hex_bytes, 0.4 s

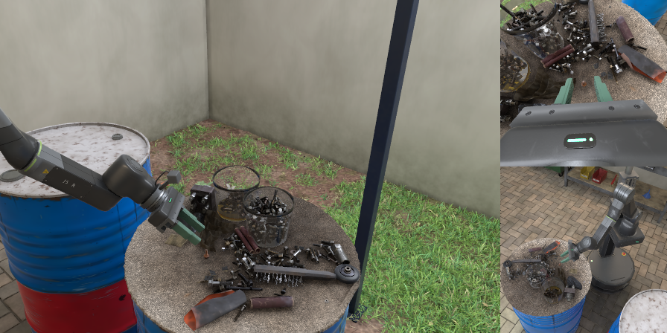R -118 651 840, 72 70 -6, -9 0 -100, 40. Camera 1620, 1 48 88, 100 -2 0

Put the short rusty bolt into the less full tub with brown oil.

7127F29FF7FB7F87FBC7F
